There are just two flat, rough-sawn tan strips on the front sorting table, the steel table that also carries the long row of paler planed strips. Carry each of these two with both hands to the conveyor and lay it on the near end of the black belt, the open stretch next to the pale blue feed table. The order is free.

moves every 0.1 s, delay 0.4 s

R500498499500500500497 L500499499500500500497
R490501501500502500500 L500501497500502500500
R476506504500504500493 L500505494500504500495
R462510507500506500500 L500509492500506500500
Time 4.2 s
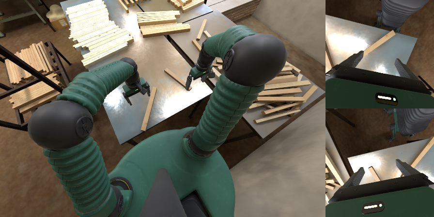C567 R551655356500600500414500449110e543543290 L466660333500600500414500449110e453556263 E470566

R453513510501508500490 L501512490500508500497
R450515511501509500500 L501514489501509500500
R449517511500510500497 L502515489501510500496
R450518511500510500500 L502516489500511500500
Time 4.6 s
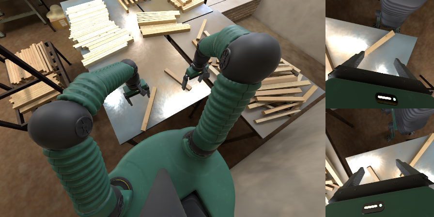C567 R546657357500600500412500452110e541544292 L466661332500600500412500452103e453556264 E470566

R451520511501511501496 L501518489500511500497
R452522510501512501500 L501520489500511500500
R452523510501512501497 L502521489500512500497
R453526510501513500500 L502524490500513500500
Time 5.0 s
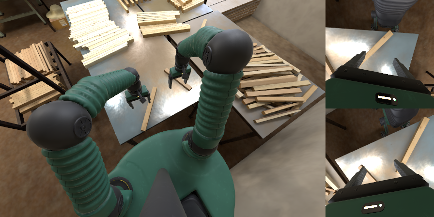C567 R522665363501600499406500466097e535548301 L467668327500600500406500466096e453556263 E470566

R456529510501514500497 L501527491500514500497
R459533509501515501500 L501530491500516500500
R463537508501517501496 L501533492501517499496
R470539507501517501500 L501535493501516499500
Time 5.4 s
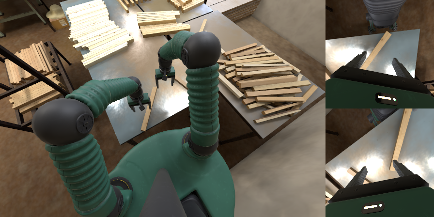C567 R502675367501600499401500483090e525555310 L468678323500600500401500483090e452558265 E470566

R478540505501516501497 L501535495500515500497
R487535503501511501500 L501531496500511500500
R494527502 L500524498501505500500
R498516500501501500500 L500514498
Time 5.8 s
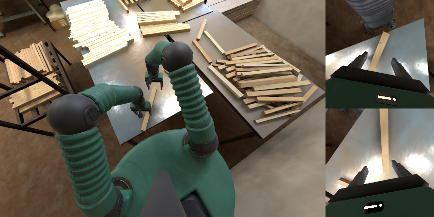C567 R485691371501600499400501507083e512568319 L468693320500600500400500507083e452563271 E470566

R500506499 L500505498
hold
hold
hold
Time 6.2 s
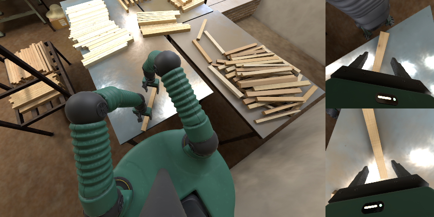C567 R480705373500600499402500520080e505580323 L469705319500600500402500521080e452571278 E470566

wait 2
R499496498 L500497498
hold
R500497498
hold
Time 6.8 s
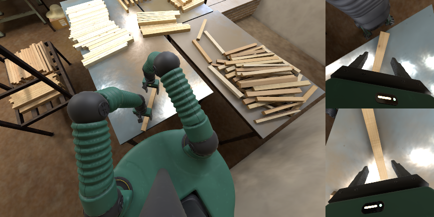C567 R480706373500600500402500520080e504581324 L469706319500600500402500520080e453572279 E470566

hold
R499512500500500501490 L499512500500500500490
R499525500500501501482 L498525500500500500482
R500531500 L499530501e500524515
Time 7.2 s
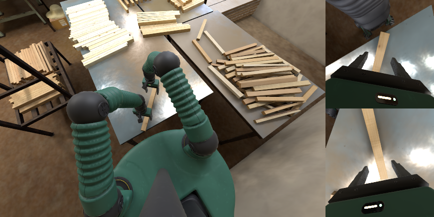C567 R480706372500600500402500520080e504581324 L469706319500600500402500520080e453572278 E470566

R500529500501500500489 L499528500500500500490e498524513
R500522499 L500522499e499519510
R499514499 L500515498e501514507
R500506499 L500507498e501506503
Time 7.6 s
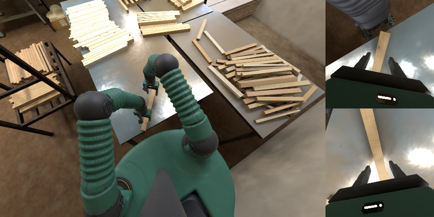C567 R480711373500600500402500521065e504585326 L468711319500600500402500520064e453576282 E470566

Le500503501
hold
R499498498500500500460 L500498499501500500460
R499498499500500500460 L500498499501500500460
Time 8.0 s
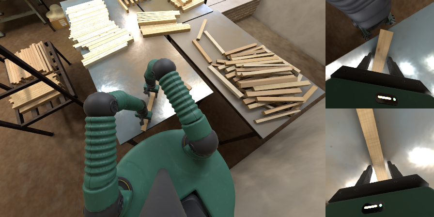C567 R480722373500600500402500521054e502592328 L468722319500600499402500520054e453584286 E470566

R500498499500500500460 L500498499500500500460
R500498499500500500464 L500499499500500500490
L499499499500500500490
L500499498500500500490
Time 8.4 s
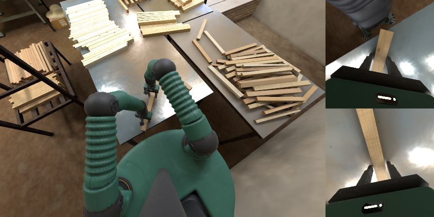C567 R479722373500600500402500521042e502593329 L468722319500600500402500520039e454584286 E470566

hold
hold
L500499499
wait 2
R500483498 L499484498
R499468497500501500500 L498468498500501500500
R501457494500505500500 L492457496500505500500
R503455490500510500500 L485455495500510500500
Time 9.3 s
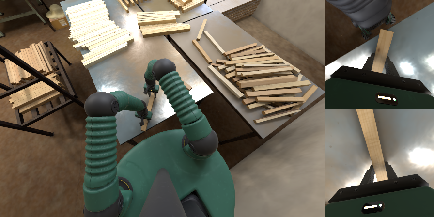C567 R479722373500600500402500521035e502593329 L468722319500600500402500520036e454584286 E470566

R505456486500514500500 L479457495500514500500
R505460483500517499500 L475460495500517499500
R503463479500518499500 L472463494500518499500
R501465475500518500500 L470466493500518500500
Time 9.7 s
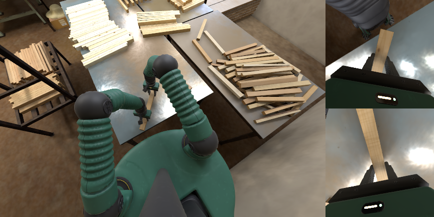C567 R480712372499600500403499524035e503584325 L467711318500600500403500523036e451576281 E470566

R498468471500518500500 L469468491500518500500
R496470468500518500500 L468470490499518500500
R493473465499518500500 L466473489499518500500
R489475463499518500500 L465476488499517500500e478491476
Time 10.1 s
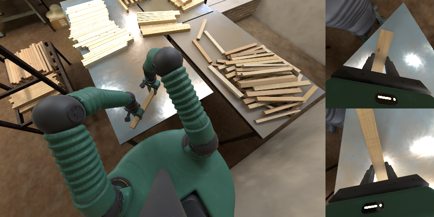C567 R482694365500600500411499547036e505569315 L456694316500600500412500547036e440564270 E470566

R487478461499517500500 L465479487500516500500e480493477
R486481462499515500500 L467482487500515500500
R488486468499512500500 L474487489499512501500
R491490476499508500500 L482491492499508501500
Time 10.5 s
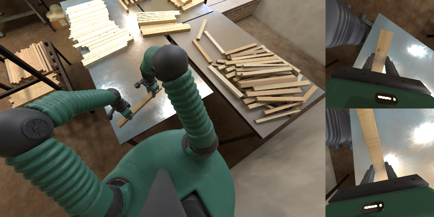C567 R481682352499600501428499570036e506558302 L443682313500600501428500570036e431557259 E470566

R495494487499504501500 L490495496499504501500
hold
hold
hold
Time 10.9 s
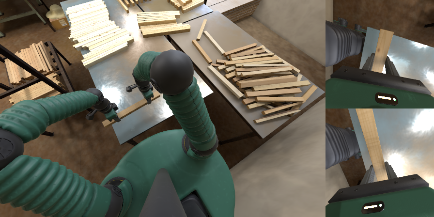C566 R476675338500600501446499584036e506551291 L429675308501600501446500584036e425554250 E470566

E502499
E518489
E548472
E581453
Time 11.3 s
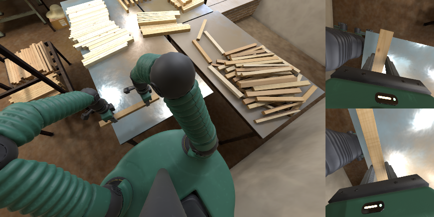C567 R474674334500600501450500587036e506551288 L427674307500600500450500587036e424553248 E470566

E607438
E618432
E611436
E587450
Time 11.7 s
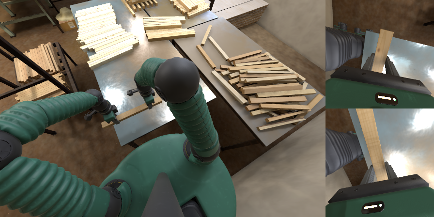C564 R482675335500600501457500590035e510551287 L432674311500600500456500590036e425554253 E474564

E552470
hold
hold
hold
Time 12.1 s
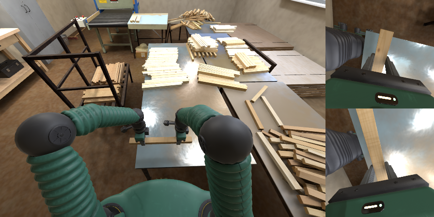C548 R531680329500600500503500600035e534556273 L476679330500600500503500600036e443559282 E502548

hold
hold
hold
hold
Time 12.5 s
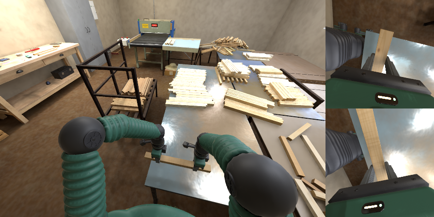C542 R548682321500600500521500598035e541559265 L495682332500600500521500598036e453561290 E512542

B500505500
B499514501
B498523502
B498531502
B498539502
B497546503
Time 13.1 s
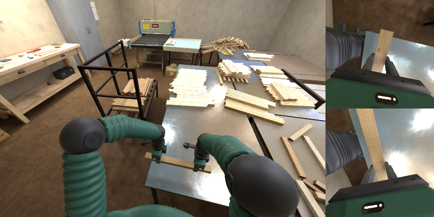C542 R548682321500600500521500598035e540559265 L494682332500600500521500598036e452561291 E512542

B497552503
B497557503
B496561504
B496564504
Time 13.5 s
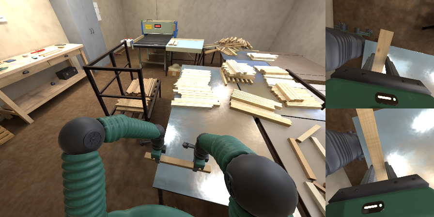C542 R547682321500600500521500598035e541559265 L493682332500600500521500598036e453561291 E512542

B496567504
B495568505
B495567505
B496565504
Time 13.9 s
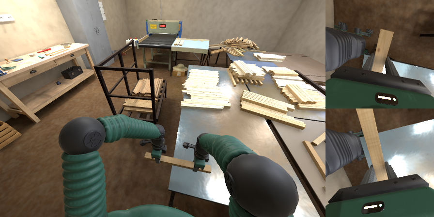C542 R548682321500600500521500598035e543559264 L494682332500600500521500598036e455561290 E512542

B497562504
B497558504
B496553503
B497547503
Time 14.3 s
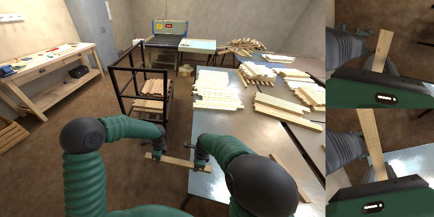C542 R549682321500600500521500598035e545559264 L495682332500600500521500598036e457561290 E512542

B498541503
B498533502
B498525501
B499516501
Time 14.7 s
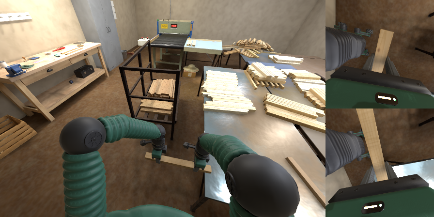C542 R549682320501600500521500598035e545559264 L496682332500600500521500598036e457561290 E512542

B500507501
B501502500
B503504500
R500499499500500500500 B505508501
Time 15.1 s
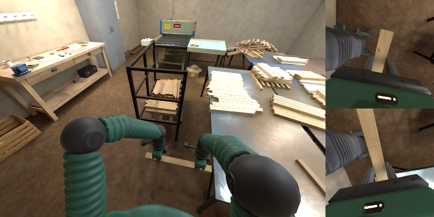C542 R550682320501600500521500598035e545558264 L496682332500600500521500598036e457561290 E512542

B508512502
B511516502
B513519502
B515522503
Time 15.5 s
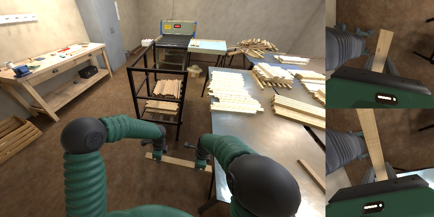C542 R548682321500600501521499598035e541559265 L495681332500600500521500598036e453562291 E512542

R499498499 B517525504
B520528504
B522531504
B524535505
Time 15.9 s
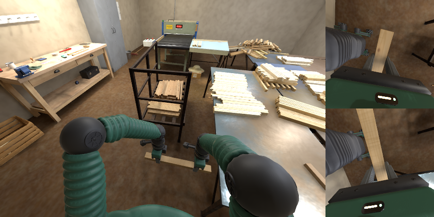C542 R548682321500600500521500598035e542559264 L494682332500600500521500598036e454562290 E512542

B526538505
B528541505
B530544506
B531546507
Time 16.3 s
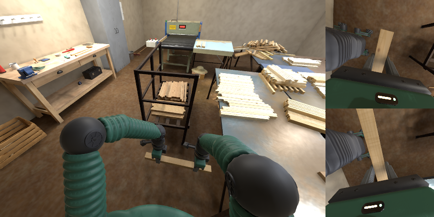C542 R548682321500600500521500598035e542559263 L494682332500600500521500598036e454562289 E512542

B533548507
B534550507
B535552507
B537554507
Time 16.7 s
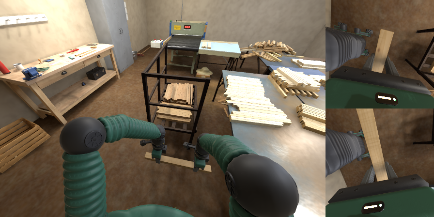C542 R548682321500600500521500598035e540559265 L494682332500600500521500598036e452562291 E512542

B538556507
B539557508
B540558508
B540559508
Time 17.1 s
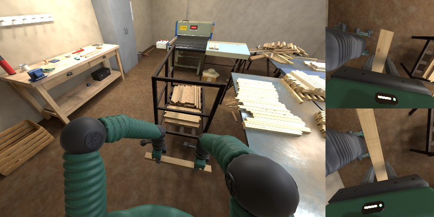C542 R548682321500600500521500598035e543559262 L494682332500600500521500598036e455562288 E512542

B540559508
B541560508
B541561508
B541561508
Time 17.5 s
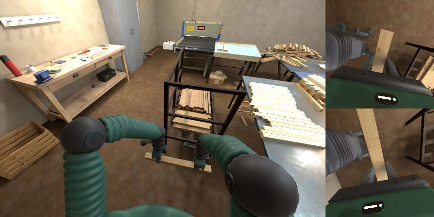C542 R548682321500600500521500598035e544559262 L495682332500600500521500598036e456561288 E512542

B541560509
B541560509
B540559508
B539558508
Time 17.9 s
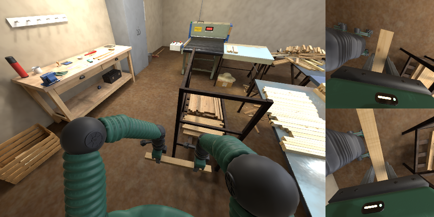C542 R548682321500600500521500598035e541559265 L494682332499600500521500598036e453561291 E512542

B539557508
B539556507
B537555507
B536553508
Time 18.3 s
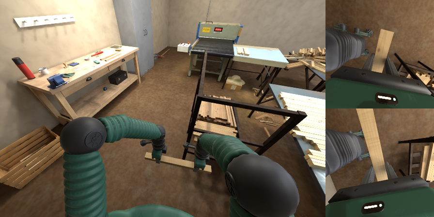C542 R548682320500600500521500598035e544559261 L495682332500600500521500598036e456561288 E512542

B535551507
B533549506
B532547506
B531544506
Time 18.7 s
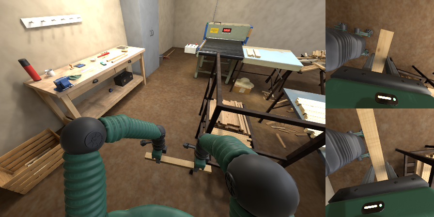C542 R548682320500600500521500598035e544559262 L495682332500600500521500598036e456561288 E512542

B528542506
R501498499 B526539506
B525536505
B523533505
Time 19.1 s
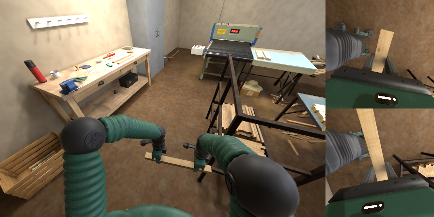C542 R549682321501600500521500598035e544559262 L495682332500600500521500598036e456561288 E512542

B521531504
B519527503
B516524503
B513520503
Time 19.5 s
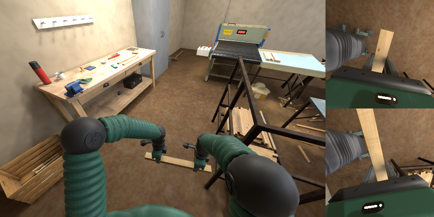C542 R549682321501600500521500598035e543559263 L495682332500600500521500598036e456561289 E512542

B511517503
B509513502
B507509501
B505506501
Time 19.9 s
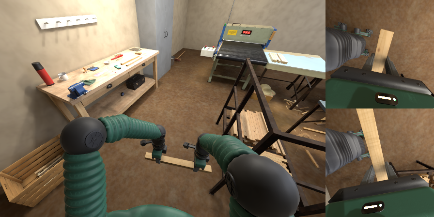C542 R549682320501600500521500598035e543559263 L495682332500600500521500598036e455561289 E512542

hold
B501501500
B504500499
B508500499
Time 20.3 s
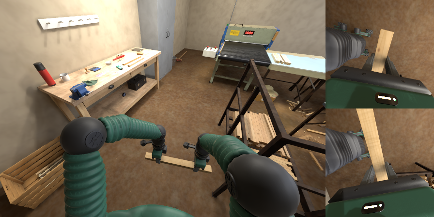C542 R549682320501600500521500598035e543558264 L495682332500600500521500598036e455561290 E512542

B511501499
B515501498
B518501498
B521501498
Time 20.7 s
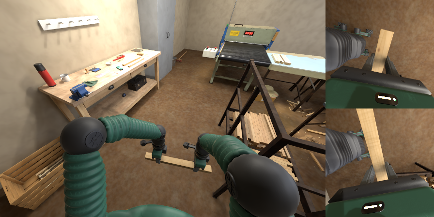C542 R549682321501600500521499598035e541559265 L495681333500600500521500598036e454562291 E512542

B525502497
B528502496
B531502496
B534502496
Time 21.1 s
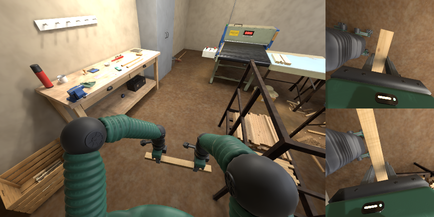C542 R548682321501600500521500598035e541559264 L495682332500600500521500598036e453562290 E512542

B537503496
B540503496
B543503495
B545503495
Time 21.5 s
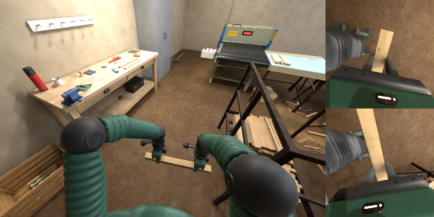C542 R548682321501600500521500598035e541559263 L495682332500600500521500598036e453562289 E512542

B548503494
B551503494
B553504494
B555504494
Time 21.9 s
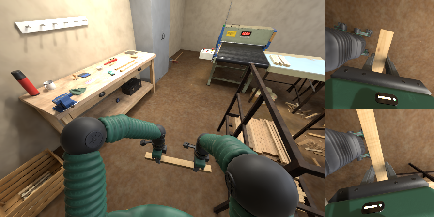C542 R548682321501600500521500598035e541559263 L495682332500600500521500598036e453562288 E512542

B558504493
B560504493
B562504493
B564504493
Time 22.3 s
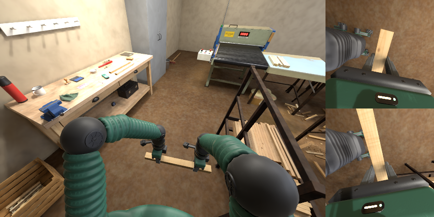C542 R548682321500600500521500598035e541559265 L495682332500600500521500598036e453562291 E512542

B565505492
B566505492
B568504492
B570504492
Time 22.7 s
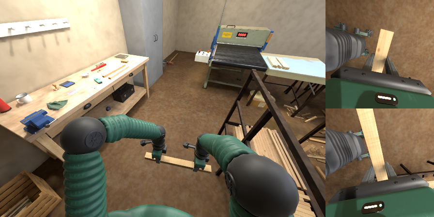C542 R548682321501600500521500598035e541559265 L495682332500600500521500598036e454561291 E512542

B571505492
B571505492
B572505492
B573505492
